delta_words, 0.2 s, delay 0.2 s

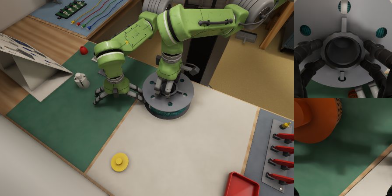R -142 572 350, -7 100 -1, 100 7 4, 126, tips 19 -101 127, 18 103 128, -18 102 128, -18 -102 129. L 55 490 357, -1 100 0, -45 0 -89, 63, tips 19 40 146, 18 -40 146, -18 -38 147, -18 39 146. Base. Camera 576, -4 85 53, 100 5 0

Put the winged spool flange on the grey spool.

R down 6 away 1 tipleft 2i500497502m500498502r500500500 L right 1 down 3 near 1 cw 53 close 15t500489498i501516498m501513499r501486498 B500500500
